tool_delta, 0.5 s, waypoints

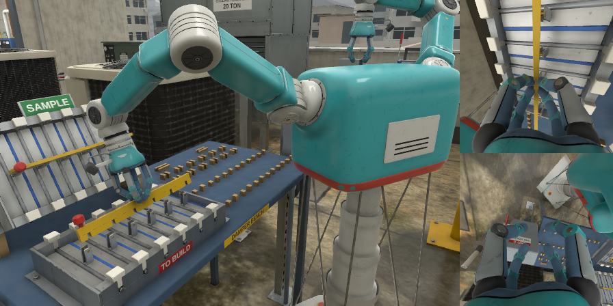R 467 92 1247, -1 100 0, -90 0 -43, 40, tips 0 -27 123, 26 0 123, 0 26 123, -26 0 123. L -223 368 715, 29 94 -18, -94 25 -21, 7, tips 0 10 123, 11 0 123, 0 -11 123, -11 0 122. Base. Camera 488, 0 34 94, 100 1 0

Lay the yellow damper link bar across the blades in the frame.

R500500501500501500501t500500500i500500500m500500500r500500500 L507507505500500500493t500471476i461500461m500538461r537500463 B499500500
